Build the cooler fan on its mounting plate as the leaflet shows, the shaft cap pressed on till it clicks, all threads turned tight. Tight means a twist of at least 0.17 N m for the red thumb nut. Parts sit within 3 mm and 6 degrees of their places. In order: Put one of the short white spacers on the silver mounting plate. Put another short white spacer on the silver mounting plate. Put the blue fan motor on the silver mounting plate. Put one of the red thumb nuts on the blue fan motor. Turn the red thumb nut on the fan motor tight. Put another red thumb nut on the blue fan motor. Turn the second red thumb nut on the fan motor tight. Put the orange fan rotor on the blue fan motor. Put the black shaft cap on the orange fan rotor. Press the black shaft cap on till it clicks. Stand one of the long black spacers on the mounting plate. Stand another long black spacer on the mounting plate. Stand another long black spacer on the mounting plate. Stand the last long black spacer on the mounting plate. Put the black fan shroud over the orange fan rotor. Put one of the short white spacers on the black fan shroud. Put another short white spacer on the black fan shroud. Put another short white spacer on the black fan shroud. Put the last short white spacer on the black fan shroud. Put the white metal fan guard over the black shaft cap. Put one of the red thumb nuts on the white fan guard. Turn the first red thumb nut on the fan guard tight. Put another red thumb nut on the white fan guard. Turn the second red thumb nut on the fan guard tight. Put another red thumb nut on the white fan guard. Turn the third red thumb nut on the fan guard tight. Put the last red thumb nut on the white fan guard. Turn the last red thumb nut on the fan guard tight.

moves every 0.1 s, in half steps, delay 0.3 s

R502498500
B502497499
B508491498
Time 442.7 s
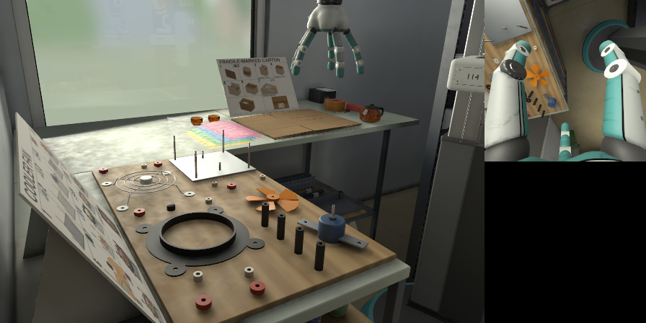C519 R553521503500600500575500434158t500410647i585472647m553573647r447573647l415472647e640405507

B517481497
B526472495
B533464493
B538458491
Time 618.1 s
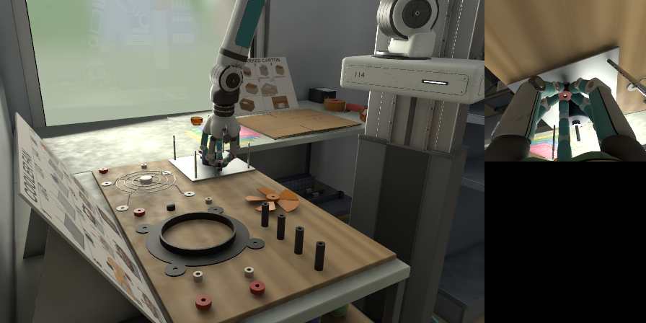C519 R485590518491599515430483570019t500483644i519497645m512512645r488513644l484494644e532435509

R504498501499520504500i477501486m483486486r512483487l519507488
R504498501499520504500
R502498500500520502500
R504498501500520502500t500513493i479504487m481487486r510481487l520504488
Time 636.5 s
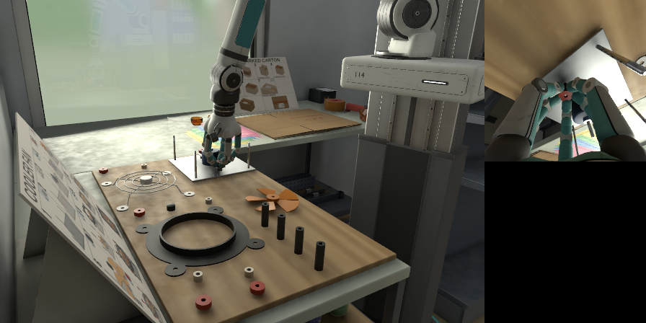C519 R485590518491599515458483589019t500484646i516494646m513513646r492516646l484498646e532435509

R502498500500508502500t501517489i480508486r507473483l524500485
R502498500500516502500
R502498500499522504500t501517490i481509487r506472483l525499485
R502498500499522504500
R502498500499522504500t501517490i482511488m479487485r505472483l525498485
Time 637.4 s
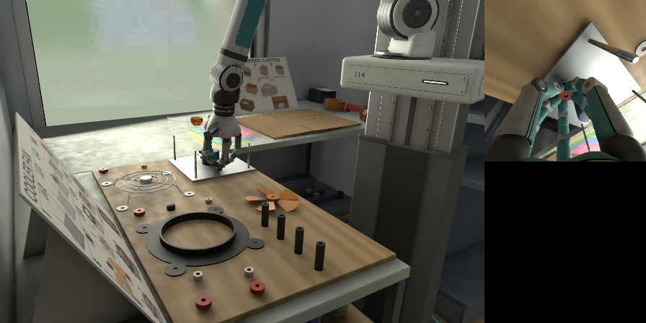C519 R485590518492599515477483596018t500484646i516492646m513513646r487510646l484499645e532435509

Rt500499500i500501499m498501499r502503500l499498500
Rt500499500i501501499m498502499r502503499l499498500
Rt500497500i503500499m500503499r501504499l498497500
Rt500497500i503500500r501504500l498497500
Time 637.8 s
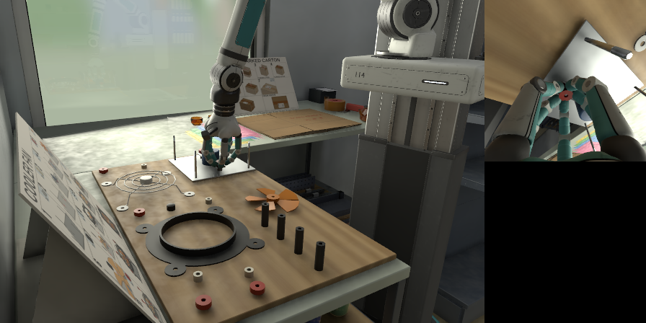C519 R485589518492599515480484597022t500482646i517491646m514514646r488515647l482499646e532435509

Rt500497500m500503500l498498500
Rt500499500i500500501m500504500r500501500l499500500
R504498503500496500500i499500500m500504501
R504498503503470496500
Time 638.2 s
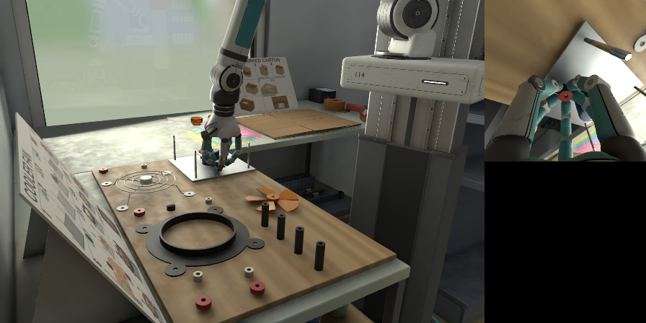C519 R485590518491598515480483597025t500480646i519492645m514514645r489518646l480497646e532435509

R502498502506440491500m499504502
R502500500506424489500
R502500500506426489500i501501500m500500501r499500500l500498500
R502498500503452492500t500499500i502501501m500499500r498500500l500497501
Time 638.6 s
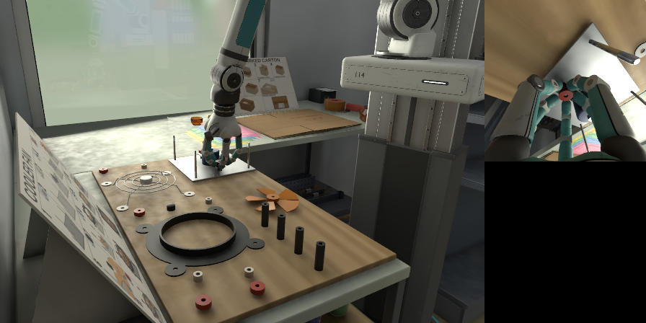C519 R485589518491598515459482589028t500479646i519492645m514518646r489519646l479497646e532435509

R502498500503480496500
R500498502r501503501
Ri500500501m499499500r501502501l501499500
Rt500504501m497496500r503499501l504500500
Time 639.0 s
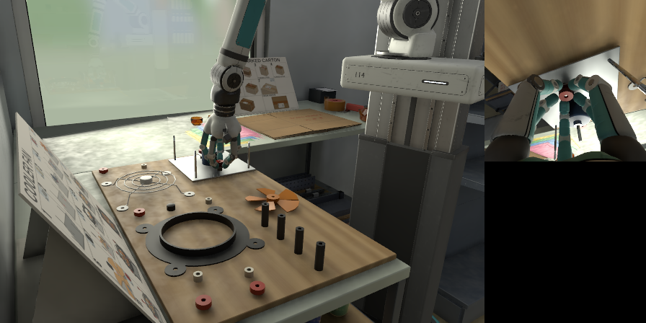C519 R485590518491598515429483568027t500478646i521493646m514518647r486516646l479494646e532435509

Rt500507501r504498501l505501500
Rt500504500i501500500m496496500r504498500
Rt500505500m500500499r501502500l505502500
Rt500507496i491503496m494492495r506493495l508503496
